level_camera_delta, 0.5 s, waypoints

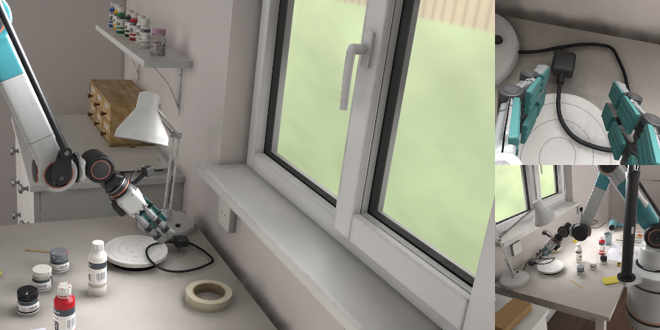R -167 716 1512, 62 73 29, 37 6 -93, 69. Camera 809, 3 33 95, 100 -9 0

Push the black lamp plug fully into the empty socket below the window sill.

R508507533498494498500
